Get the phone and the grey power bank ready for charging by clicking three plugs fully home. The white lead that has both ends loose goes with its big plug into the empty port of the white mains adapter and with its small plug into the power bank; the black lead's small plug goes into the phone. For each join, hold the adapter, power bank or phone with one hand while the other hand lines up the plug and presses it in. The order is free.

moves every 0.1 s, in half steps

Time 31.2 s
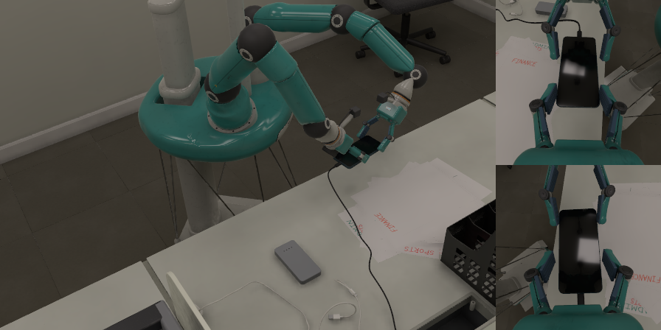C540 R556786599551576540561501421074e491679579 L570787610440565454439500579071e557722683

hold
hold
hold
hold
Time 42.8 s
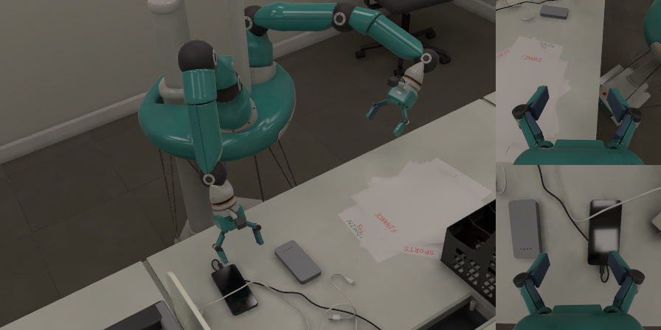C540 R473799518523591466413503450096e455682569 L578778616440565454439499579096e559722686

R534494514506496518500
R530494514503496515500
R527496514502496514500
R526496513497498513500
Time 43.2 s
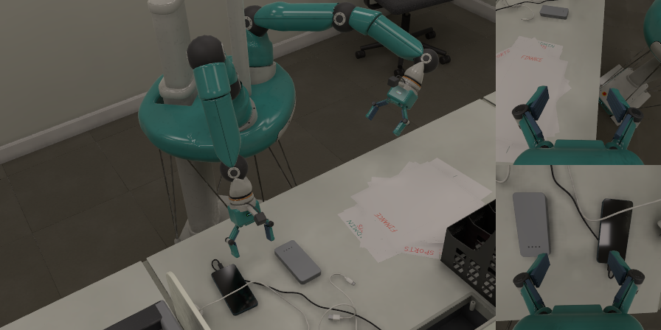C540 R479799521514594468415495448096e460680571 L578778616440565454439499579096e559722686

R530496511491498511500e520498503 Le502500501
R531498512488496509500 L499496502
R542500508482496506500
R551504512479496501500
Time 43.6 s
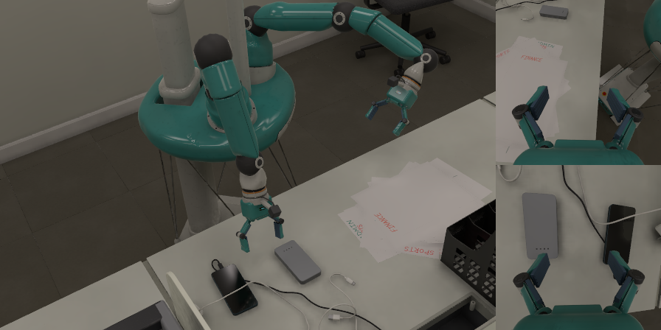C540 R488799524508591459417483447096e465680571 L578778616440565454439499579096e559722686

R547496512481498492500
R540496514483500486500
R540500514483500479500
R542500515487500474500
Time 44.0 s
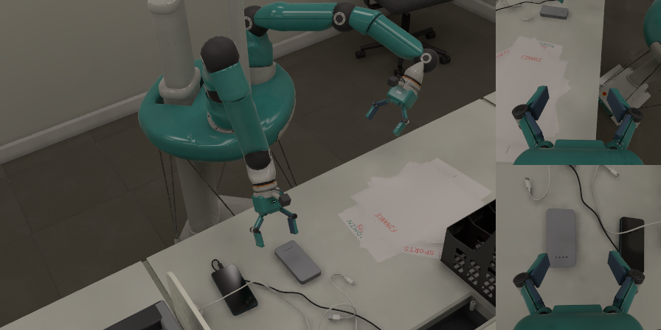C540 R497799527518583447415486449096e469681570 L578778616440565454439499579096e559722686

R537500514491500473500
R528500510494500475500
R518500506498502480500
R512498504500502487500
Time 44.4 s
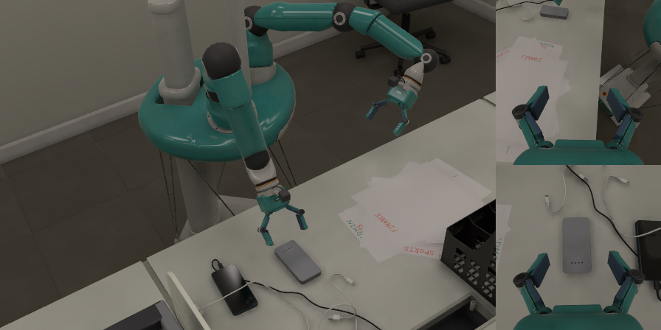C540 R503799529531577444414499450096e469684568 L578778616440565454439499579096e559722686

hold
hold
R499498502
hold
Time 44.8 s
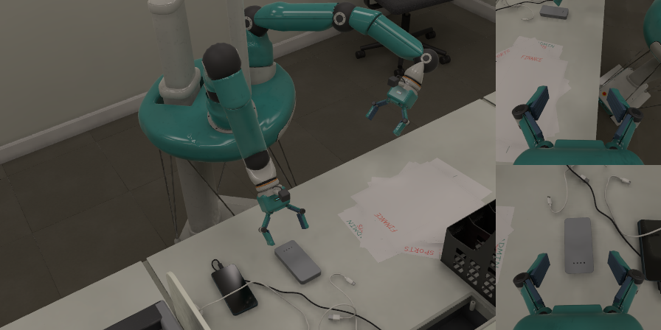C540 R503799529532577445414500450096e469684567 L578778616439565454439499579096e559722686

hold
hold
hold
hold
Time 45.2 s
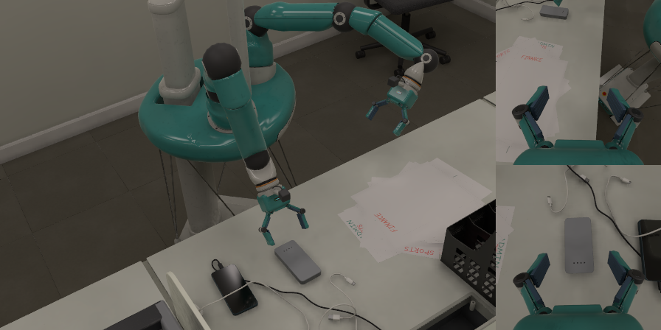C540 R503799529532577445414500450096e469684567 L578778616439565454439499579096e559722686

hold
hold
R505516491
R510534480498498499500
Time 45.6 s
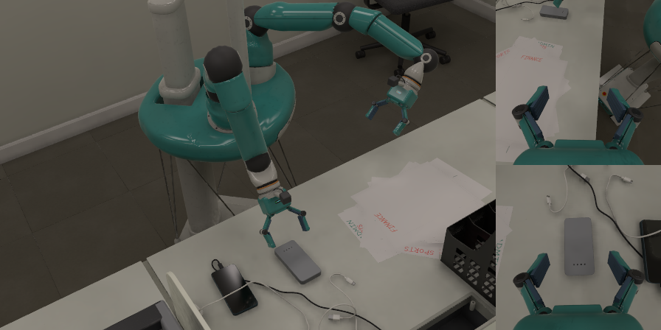C540 R504802528532577444414500450096e470686566 L578778616440565454439499579096e559722686

R511540476
R511538476
R509530479
R507524485
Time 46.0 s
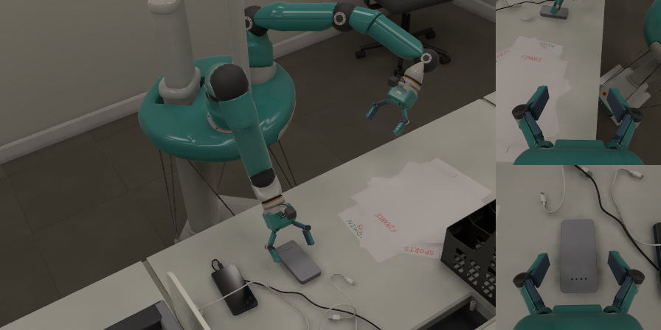C540 R507810523533576444414500449096e473694560 L578778616440565454439499579096e559722686

R506520487501500498500
R507514488
R503508492
hold
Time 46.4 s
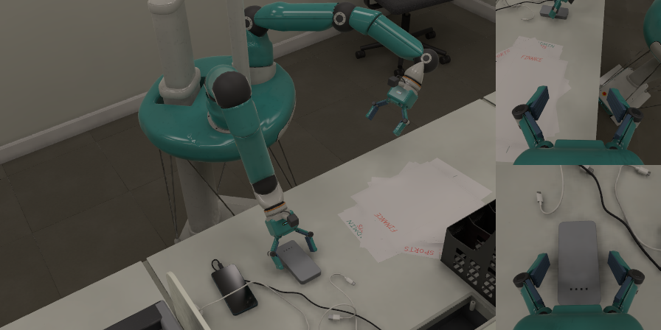C540 R508813520533576445414501449096e474698558 L578778616440565454439499579096e559722686

hold
R499496502500500500460
R499496502500500500460
R499498502500500500460
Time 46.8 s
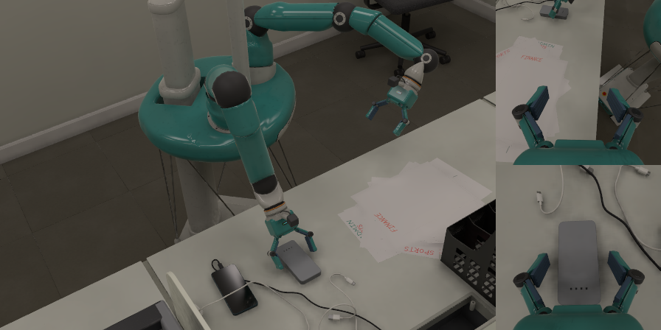C540 R508813521533576445414501449094e474698558 L578778616439565454439499579096e559722686

hold
R500498500500500500465
hold
hold
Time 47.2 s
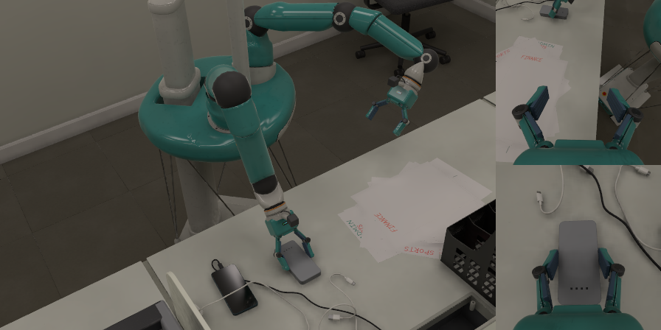C540 R508813521533577445414501449066e474698558 L578778616439565454439499579096e559722686

hold
hold
hold
R493474509
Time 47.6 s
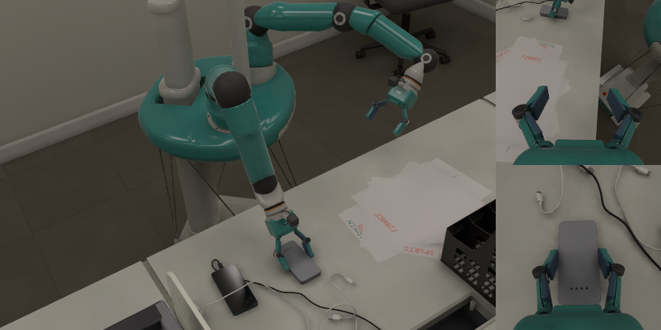C540 R508813521533577445414501449066e474698558 L578778616439565454439499579096e559722686

R487450520
R486434530499498502500
R492430539499494504500
R508444547503486510500
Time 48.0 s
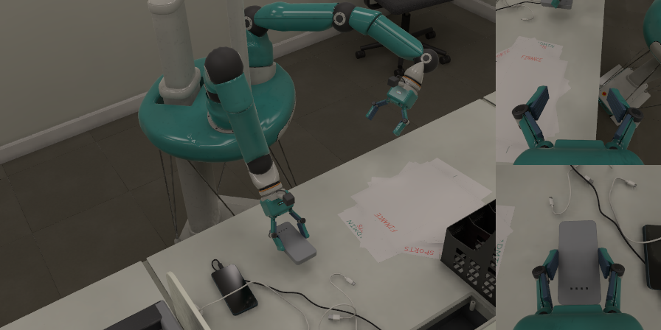C540 R506799528533577446416498446066e470686566 L578778616439565454439499579096e559722686

R525464553504476514500 L502496501
R536478554505470517500 L509490507500500497500
R540486552505470517500 L517484514501500496500
R540488549504468514500 L519480518
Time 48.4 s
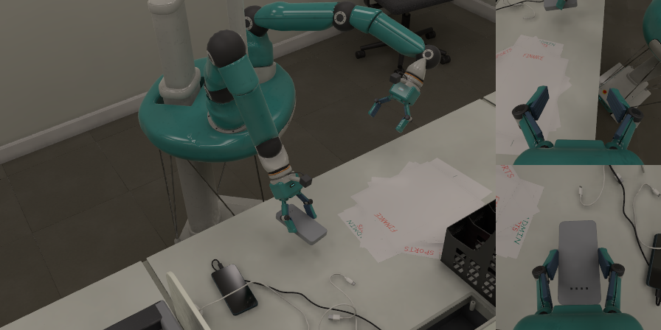C540 R514795540534583456431491429066e472679573 L581776618441566454439500579096e559721687

R539488551506468512500 L516484515502500497500
R540488552506468512500 L508490509
R542488551504466511500
R542488551505466509500
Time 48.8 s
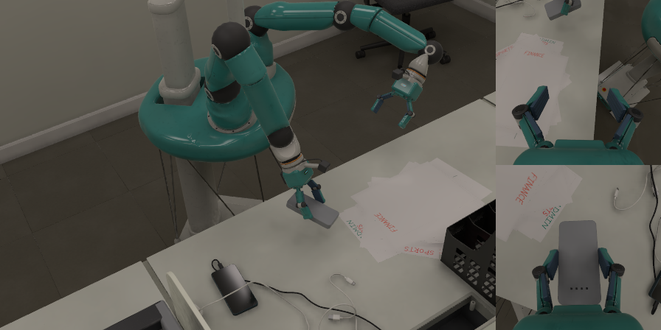C540 R523794552535588468452488413066e475676577 L583775620441567455439500579096e559721687

R540488552507466508500
R540486552506466505500
R540486552506466502500
R542486553506464502500
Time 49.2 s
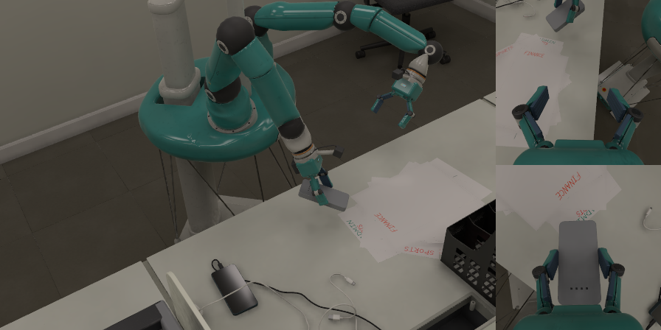C540 R532792564538591482477491403066e478674580 L582775620441567455439500579096e559721687

R542486553507464501500
R542486553507466498500
R540484549507468498500
R530486536505476497500
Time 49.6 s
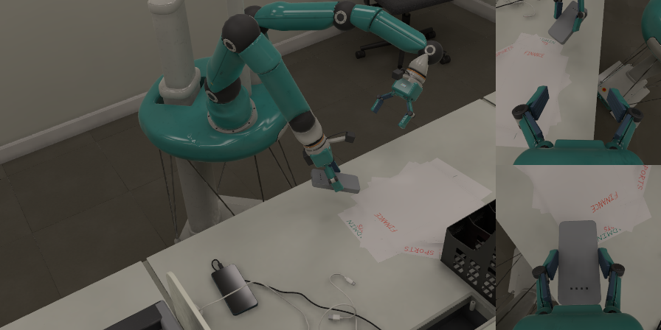C540 R541790575542591497502496400066e482674582 L583775620441567455439500579096e559721687

R517490524504484498500
R510492516503490500500
R510492516501490498500
R513492516501490498500
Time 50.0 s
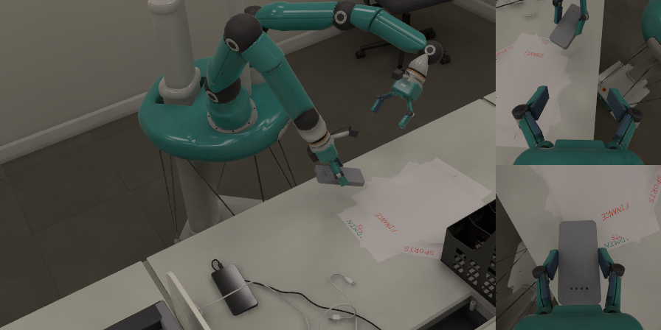C540 R544789579542591502511497401066e483674582 L582775620441567455439500579096e559721687

R513492516502490497500
R517490524504486495500
R527488539506478492500
R539486551507470488500
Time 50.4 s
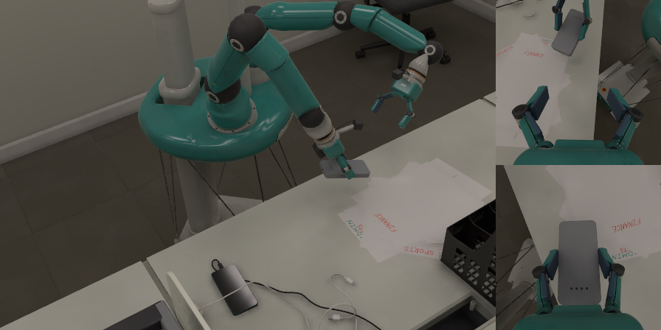C540 R549788586544589512524500403066e485674583 L582775620441567455439500579096e559721687

R543484555508468486500
R542482553508468486500
R541482555507468485500
R539484554507470485500
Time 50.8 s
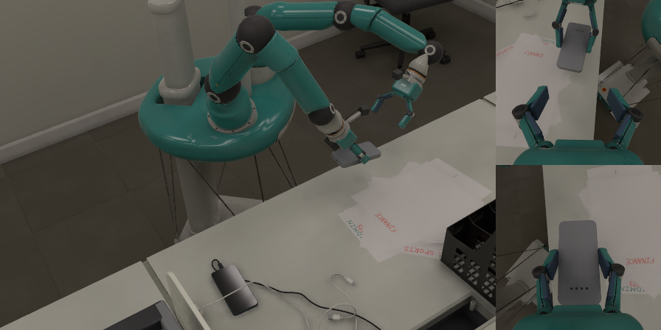C540 R559785598548583528548502412066e491676584 L582775620441567455439500579096e559721687

R537484547507474485500
R530486539507478485500
R522488530504486488500
R514492518503492492500
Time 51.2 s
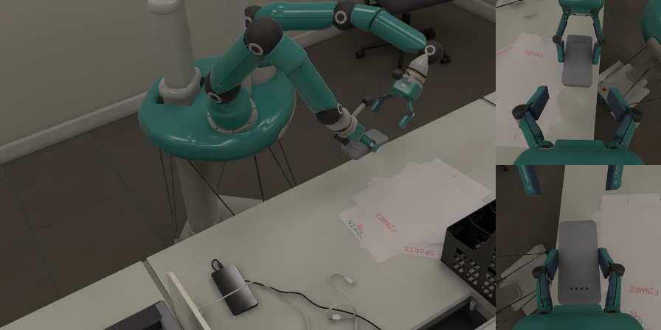C540 R565783606551577538560500420066e495678584 L583775620441567455439500579096e559721687

R504494508501496496500
R499496502
hold
hold
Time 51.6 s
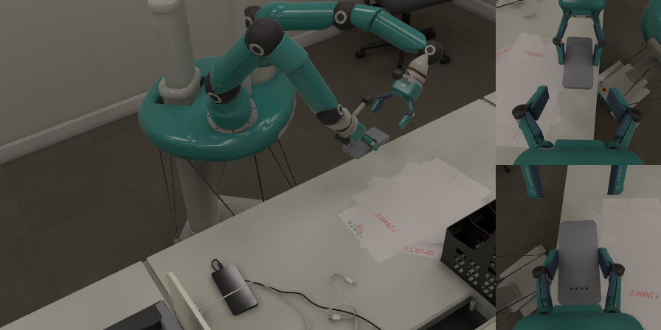C540 R566783607552576539560499420066e496678584 L583775620441567455439500579096e559721687

hold
hold
R497496500
hold
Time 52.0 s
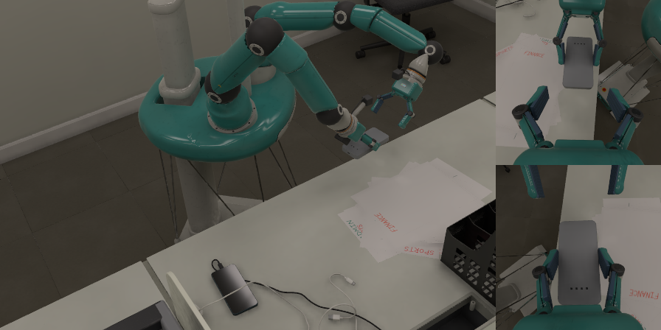C540 R566783607552576539560500420066e496678584 L583775620441567455439500579096e559721687

R497496500
hold
hold
hold
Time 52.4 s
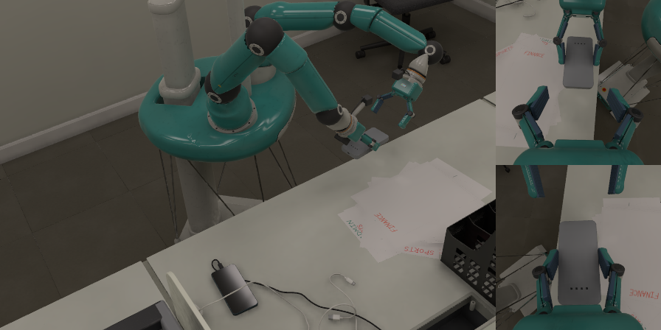C540 R565783607552576539560500420066e496678584 L583775620441567455439500579096e559721687

hold
hold
hold
hold
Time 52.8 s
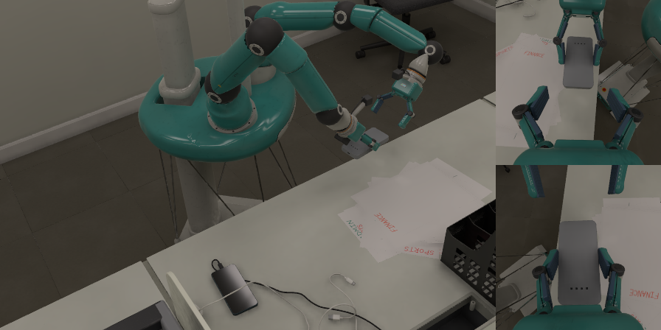C540 R565783607552576539560500420066e496678584 L583775620441567455439500579096e559721687

L487510490
L477522484498502499500
L475524483
L480520484
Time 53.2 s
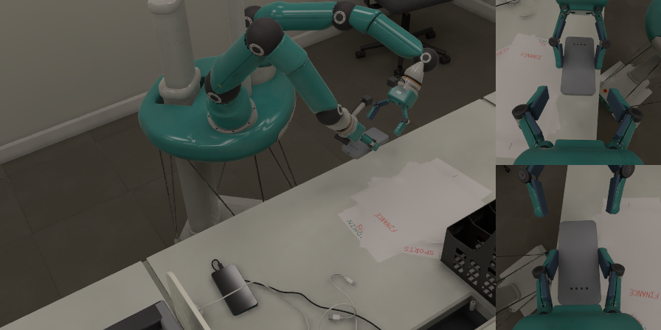C540 R565783607552576539560500420066e496678584 L578779616441567455440501580096e559721686

L480518487
L483516489
L485512490
L486512492
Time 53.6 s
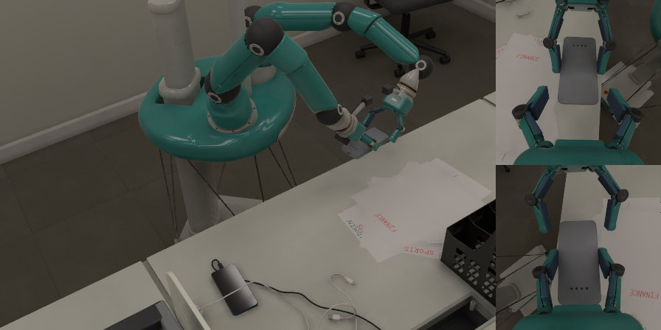C540 R565783607552576539560500420066e496678584 L575783614441567455440501580096e558721685

L491506495
L496500499
hold
L500496500500500500460
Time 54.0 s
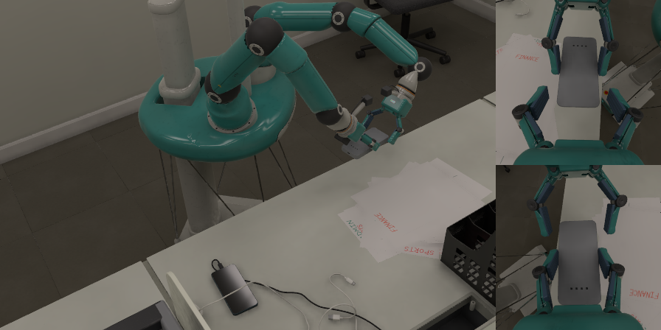C540 R565783607552576539560500420066e496678584 L574784613441567455440501580096e558721685

L499496502500500500460
L499498502500500500460
L499498502500500500463
hold
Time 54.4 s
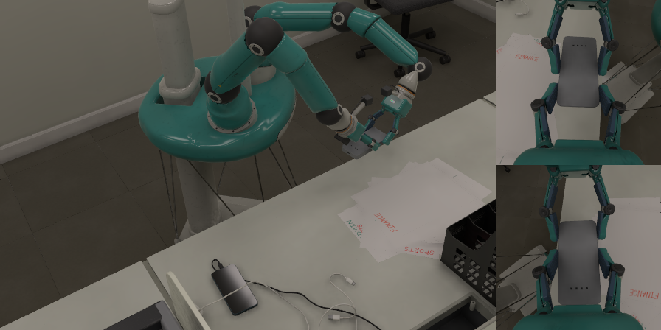C540 R565783607552576539560500420066e496678584 L574784614441567455440501580066e558721685

L498496499
hold
hold
hold
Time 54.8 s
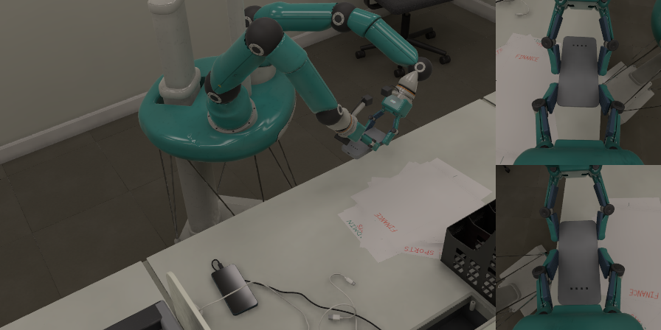C540 R565783607552576539560500420066e496678584 L574784613441567455440501580066e558721684

hold
R499498502500498500530
hold
hold
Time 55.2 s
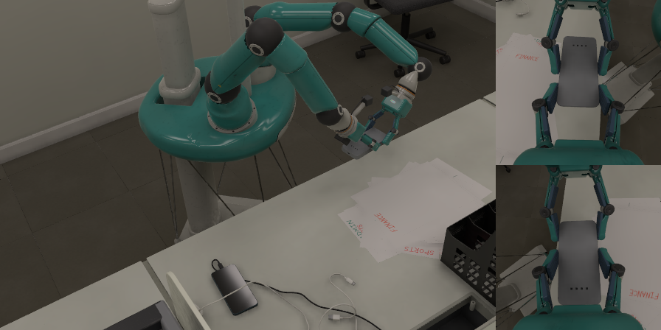C540 R565783607552576539561500421070e496678584 L574784613441567455440501580066e558721685

hold
hold
L499496502
hold
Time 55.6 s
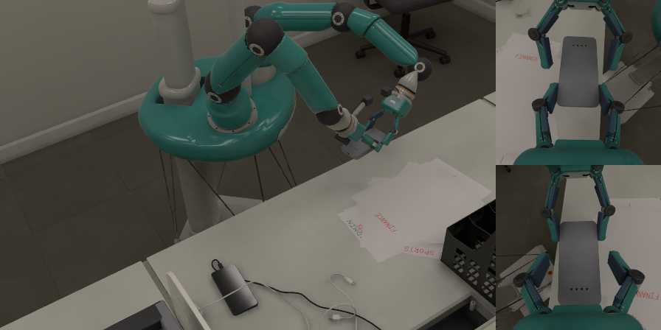C540 R565783607551576539561500421096e496678584 L574784613441568455440501580066e557721684

hold
hold
hold
R492484497
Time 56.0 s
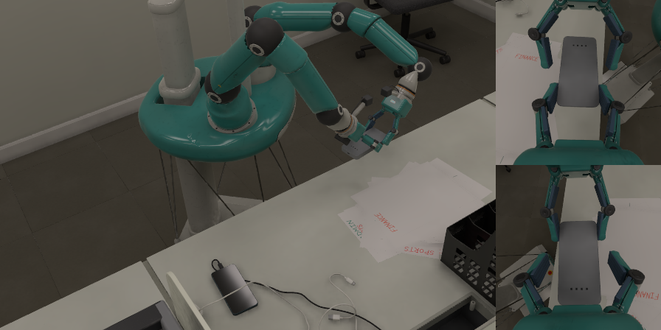C540 R565783607551576539561500421096e496678584 L574784613441568455440501580066e557721684

R481464488
R469452468500506500460
R461452446500516497460
R463470430501526496460
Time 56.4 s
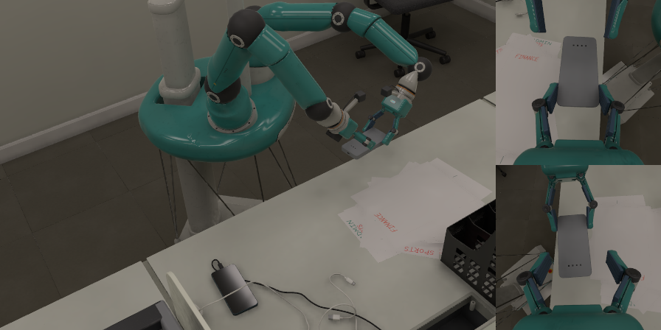C540 R559773598556575535554499416087e485672585 L574784613441567455440501580066e557721684

R471494421501532496460
R476510417499534494460
R476516417499536494469
R474518416499538494500
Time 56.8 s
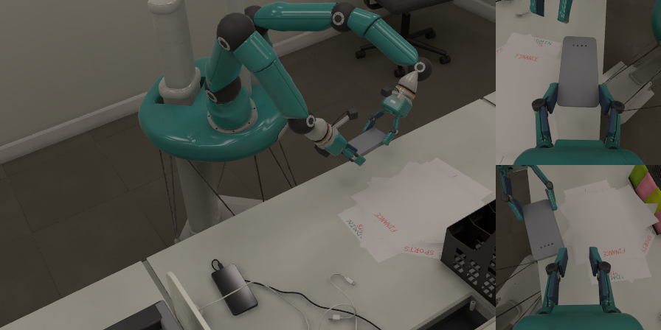C540 R553776579566573519529498404036e479673582 L574784613441568455440501580066e557721684

R474518416498538496500
R477520416498536496500
R477522416499536494500
R474524416499538494500
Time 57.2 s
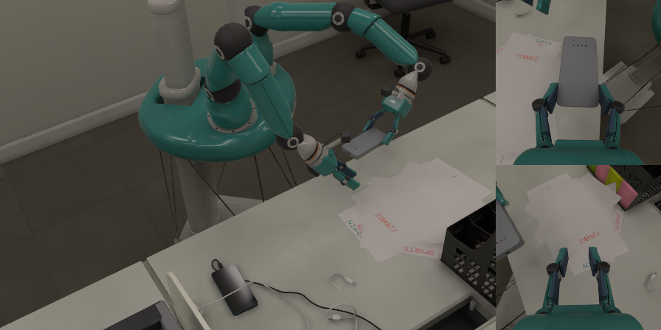C540 R548782560571570499502497400036e477676577 L574784613441568455440501580066e557721684

R474526416499538494500
R474526416498538493500
R474528416498538493500
R474530416499536494500
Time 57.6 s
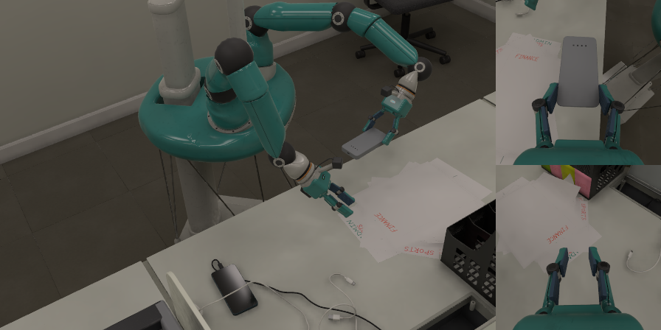C540 R543789541571566478473497404036e477683570 L574784613441568455440501580066e557721684

R474532416499536494500
R474534416499538494500
R474536416499538494500
R475536422498536496500
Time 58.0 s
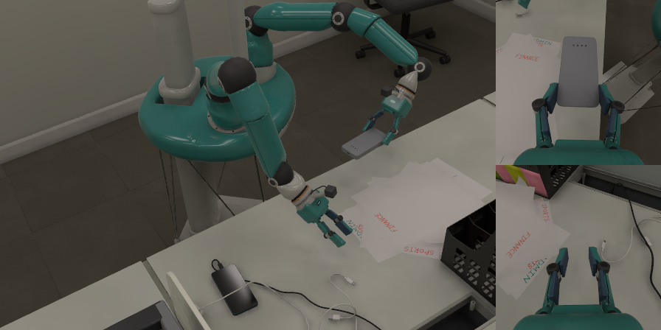C540 R538797522565564459447499415036e478692563 L574784613441568455440501580066e557721684

R477534429498534496500
R482528442499526494500
R487520459500520497500
R491510475500512500500
